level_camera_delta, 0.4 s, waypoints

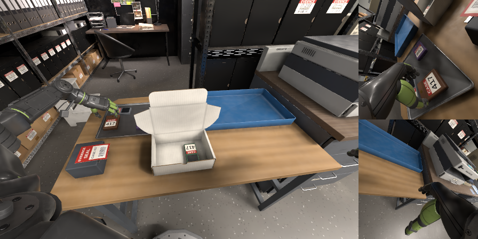R 467 326 156, 0 100 0, 34 0 94, 96, tips 15 -12 123, 21 106 124, 4 106 125, -13 107 122, -28 104 102. L -380 480 544, -4 95 30, -99 0 -14, 68, tips 15 -5 125, 21 -89 126, 4 -88 125, -12 -89 122, -28 -90 109. Base. Head 20 43. Camera 549, 0 68 73, 100 0 0

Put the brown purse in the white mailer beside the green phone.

R500500500500500500500 L501509499500500500516t500508500i500492500m500492500r500492500l500492497 B500500500 E500500
